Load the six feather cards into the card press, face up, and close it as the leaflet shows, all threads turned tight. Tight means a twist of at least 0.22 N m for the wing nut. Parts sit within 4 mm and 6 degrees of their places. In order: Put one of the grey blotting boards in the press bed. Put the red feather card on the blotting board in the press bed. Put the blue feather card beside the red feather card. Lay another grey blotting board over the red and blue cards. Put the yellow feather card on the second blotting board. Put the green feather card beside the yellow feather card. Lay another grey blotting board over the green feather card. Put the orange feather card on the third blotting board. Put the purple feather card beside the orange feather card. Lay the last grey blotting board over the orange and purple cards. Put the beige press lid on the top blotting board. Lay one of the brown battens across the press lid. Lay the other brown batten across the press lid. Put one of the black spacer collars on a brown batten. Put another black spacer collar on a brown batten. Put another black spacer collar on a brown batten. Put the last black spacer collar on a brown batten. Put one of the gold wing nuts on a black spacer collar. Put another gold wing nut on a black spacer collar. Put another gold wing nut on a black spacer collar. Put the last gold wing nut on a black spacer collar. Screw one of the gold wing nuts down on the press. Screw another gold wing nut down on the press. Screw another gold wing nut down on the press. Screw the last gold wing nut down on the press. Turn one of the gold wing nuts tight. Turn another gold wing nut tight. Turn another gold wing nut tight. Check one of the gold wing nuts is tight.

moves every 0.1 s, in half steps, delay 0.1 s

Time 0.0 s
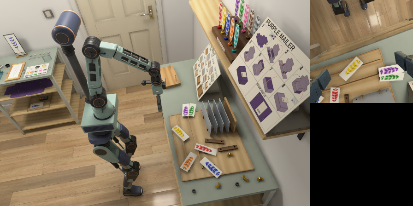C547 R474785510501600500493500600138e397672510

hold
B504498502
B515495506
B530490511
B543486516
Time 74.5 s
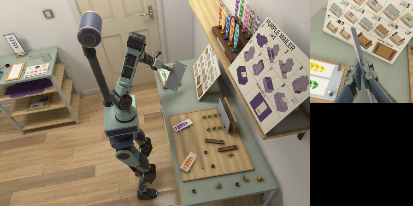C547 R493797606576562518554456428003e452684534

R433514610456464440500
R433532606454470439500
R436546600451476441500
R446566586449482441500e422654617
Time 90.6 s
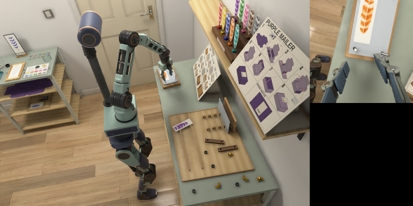C547 R486816604502598519572485568061e439687548

R531512375494454485500
R533514373492454485503
R531512377492454485500
R531514373492452487500
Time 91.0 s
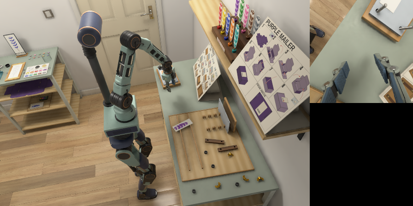C547 R493818577508598517542481589064e444681533

R533512371492452487500
R533514371490452487500
R531514375490452487500
R531516375490452487500
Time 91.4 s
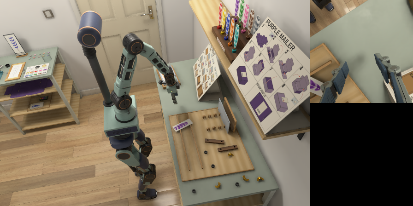C547 R500821549512598515506485599064e449678519

R533520371488452486500
R533526375488454486500
R530530381487456488500
R526528397489462490500
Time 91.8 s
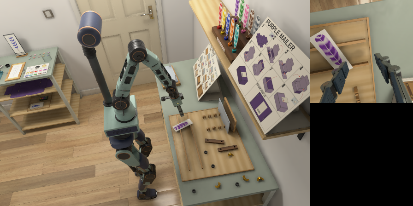C547 R507826521518598512469494595064e456679504

R518522424491472493500
R509514461495486495500
hold
R500500498
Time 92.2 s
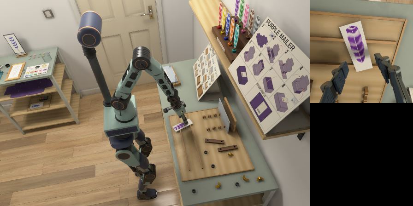C547 R510830508520597511453500588064e461682492

hold
R500502498
R500522498
R500540498498500500500
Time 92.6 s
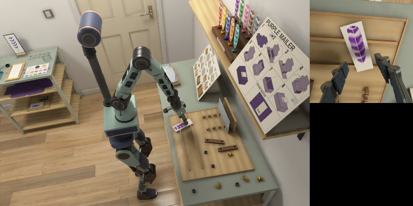C547 R510831507520597510453500588064e461682492

R500548500
R500542500
R500524500
hold
